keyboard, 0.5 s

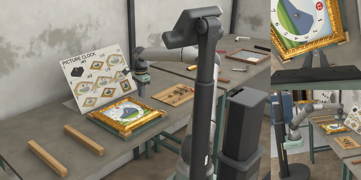R 11 679 1399, 1 100 1, -48 0 88, 20. Base. Camera 764, -1 42 91, 100 3 0

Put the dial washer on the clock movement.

> a64 f9 s85 x4
